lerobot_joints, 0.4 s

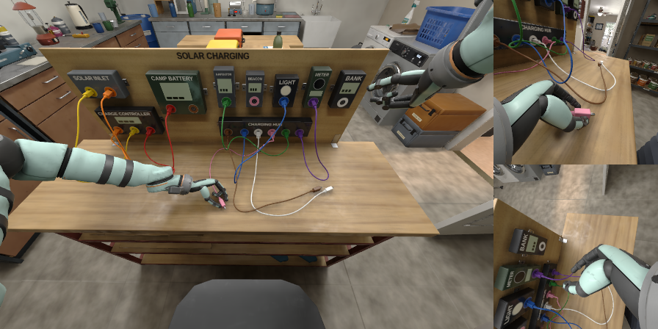R joints 104 97 -71 121 -113 88 -32, 495 -283 330, 72 53 -45, -1 -64 -77, 11, tips 13 23 104, 13 56 105, 5 37 62. L joints 88 60 -118 105 -146 -28 -68, 400 82 11, -51 -60 -62, -76 65 0, 10, tips 13 -23 104, 13 -55 106, 6 -37 63. Torso joints 245. Base. Head 0 42. Camera 140 -1 506, 65 0 -76, 0 -100 0
{"right_j1.pos": 104.4, "right_j2.pos": 97.4, "right_j3.pos": -71.4, "right_j4.pos": 121.3, "right_j5.pos": -113.4, "right_j6.pos": 88.3, "right_j7.pos": -31.8, "right_grip.pos": 14, "right_thumb_x.pos": 12.7, "right_thumb_y.pos": 23.0, "right_thumb_z.pos": 104.2, "right_index_x.pos": 12.9, "right_index_y.pos": 56.2, "right_index_z.pos": 105.5, "right_middle_x.pos": 5.5, "right_middle_y.pos": 36.8, "right_middle_z.pos": 61.9, "left_j1.pos": 88.2, "left_j2.pos": 60.3, "left_j3.pos": -117.7, "left_j4.pos": 104.6, "left_j5.pos": -145.6, "left_j6.pos": -27.6, "left_j7.pos": -67.8, "left_grip.pos": 12, "left_thumb_x.pos": 12.9, "left_thumb_y.pos": -23.4, "left_thumb_z.pos": 104.3, "left_index_x.pos": 12.7, "left_index_y.pos": -54.5, "left_index_z.pos": 105.7, "left_middle_x.pos": 5.5, "left_middle_y.pos": -36.8, "left_middle_z.pos": 62.5, "t1.pos": 244.7, "forward.pos": 0.0, "left.pos": 0.0, "turn_left.pos": 0.0, "pan.pos": 0.0, "tilt.pos": 42.5}

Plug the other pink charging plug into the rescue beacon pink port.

{"right_j1.pos": 104.4, "right_j2.pos": 97.4, "right_j3.pos": -71.4, "right_j4.pos": 121.3, "right_j5.pos": -113.5, "right_j6.pos": 88.3, "right_j7.pos": -31.8, "right_grip.pos": 13, "right_thumb_x.pos": 12.9, "right_thumb_y.pos": 22.2, "right_thumb_z.pos": 104.5, "right_index_x.pos": 12.8, "right_index_y.pos": 56.0, "right_index_z.pos": 105.4, "right_middle_x.pos": 5.6, "right_middle_y.pos": 37.0, "right_middle_z.pos": 61.6, "left_j1.pos": 88.2, "left_j2.pos": 60.3, "left_j3.pos": -117.8, "left_j4.pos": 104.6, "left_j5.pos": -145.6, "left_j6.pos": -27.7, "left_j7.pos": -67.8, "left_grip.pos": 0, "left_thumb_x.pos": 12.9, "left_thumb_y.pos": -28.7, "left_thumb_z.pos": 104.3, "left_index_x.pos": 13.9, "left_index_y.pos": -45.1, "left_index_z.pos": 105.7, "left_middle_x.pos": 5.5, "left_middle_y.pos": -36.0, "left_middle_z.pos": 62.1, "t1.pos": 244.7, "forward.pos": -0.1, "left.pos": 0.0, "turn_left.pos": 0.0, "pan.pos": 0.0, "tilt.pos": 42.4}
